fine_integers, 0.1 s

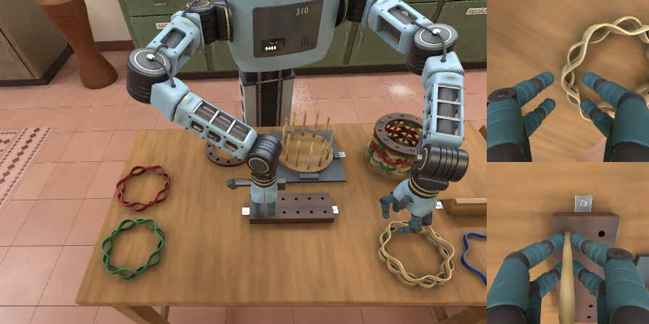R 491 -160 57, 0 0 -100, -98 21 0, 4, tips 19 -10 131, 19 10 131, -19 8 131, -19 -5 131. L 612 164 77, 0 0 -100, 95 32 0, 31, tips 19 24 131, 19 -23 131, -19 -23 131, -19 23 131. Base. Camera 894 -263 742, -64 9 -76, 20 98 -5
49137,-16003,5730,-19782,24393,-14,385,1867,-1037,13096,1857,968,13126,-1857,764,13082,-1857,-478,13074,61184,16417,7708,-18360,-25455,48,3081,1858,2368,13123,1857,-2333,13140,-1857,-2335,13140,-1857,2343,13137,0,0,0

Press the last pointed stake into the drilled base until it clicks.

49172,-15991,9771,-19781,24390,-29,17,1867,-581,12910,1857,218,12830,-1857,301,12883,-1857,50,12846,61176,16403,7721,-18360,-25456,46,3132,1858,2347,13130,1857,-2366,13147,-1857,-2365,13147,-1857,2373,13144,-7,-8,0
